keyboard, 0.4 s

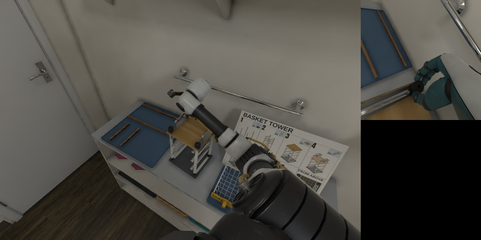R 43 532 625, -1 100 0, -7 0 100, 17, tips 14 31 124, 24 64 125, 7 62 124, -10 41 57, -22 41 52. Base. Head -43 43. Camera 786, 0 68 73, 100 0 0

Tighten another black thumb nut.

> a2 w1 q13 z6 thumb -4 -16 3 index 1 10 1 middle 0 9 2
